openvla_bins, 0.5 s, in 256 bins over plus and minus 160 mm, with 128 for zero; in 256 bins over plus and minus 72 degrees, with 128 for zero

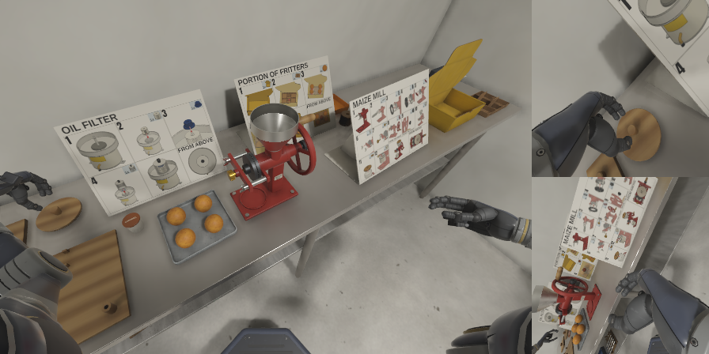R 448 81 579, -99 -5 15, 16 -30 94, 42, tips 15 18 124, 24 75 125, 6 76 125, -10 40 66, -21 39 59. L -667 67 673, 1 65 76, 25 73 -63, 40, tips 15 -19 124, 24 -74 125, 6 -74 125, -10 -40 66, -21 -39 60. Base. Head 0 50. Camera 1477, 0 -64 -77

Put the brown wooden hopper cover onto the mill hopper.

128 128 128 128 128 128 113 128 128 128 128 128 128 128 128 128 128 128 128 128 128 128 121 135 139 129 127 127 106 128 128 128 128 128 128 128 128 128 128 128 128 128 128 128 128 128 128 128 128
